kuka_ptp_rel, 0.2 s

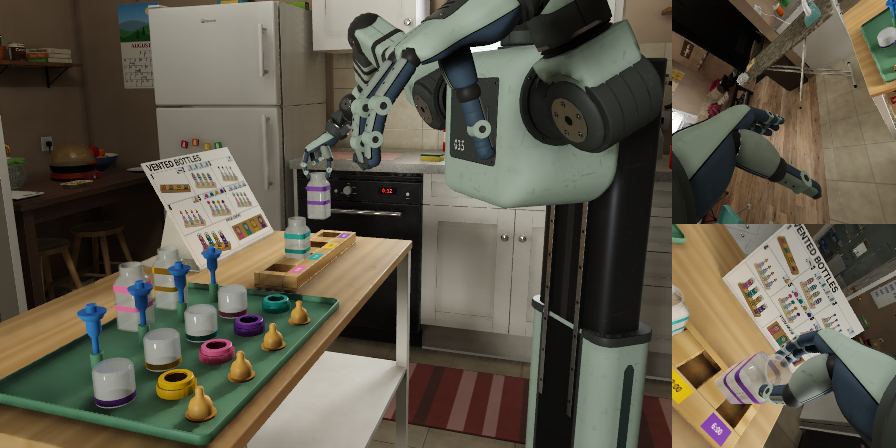R joints 153 55 -93 78 -60 -9 -26, 200 -715 214, -1 1 -100, 88 -47 -2, 36, tips 13 13 104, 20 62 105, 6 61 106, -9 36 47. L joints 153 -8 -77 119 -69 -18 -21, 386 407 395, 0 0 -100, -100 0 0, 81, tips 13 10 103, 18 -89 104, 3 -90 105, -11 -90 102. Torso joints 791. Base. Camera 571 820 442, -26 -94 -23, -96 27 -1

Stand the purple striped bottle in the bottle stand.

R: PTP_REL {A1 -0.04, A2 7.43, A3 -1.79, A4 -8.71, A5 -1.79, A6 0.37, A7 1.66}
R: GRIP(21.0)
L: PTP_REL {A1 -0.10, A2 0.18, A3 0.04, A4 -0.06, A5 0.03, A6 0.10, A7 -0.08}
